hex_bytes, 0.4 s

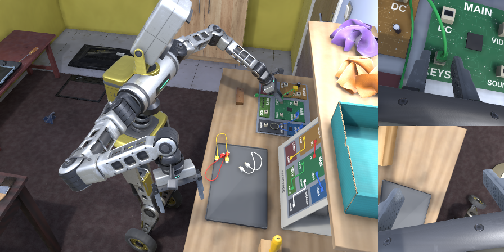R -23 826 523, 18 95 -26, -95 9 -31, 110. L 483 1121 1347, 64 75 -13, -19 0 -98, 30. Base. Camera 1167, 0 70 71, 100 0 0

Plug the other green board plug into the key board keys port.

8008008008008008000008347FF6EC800800800BAA800800800
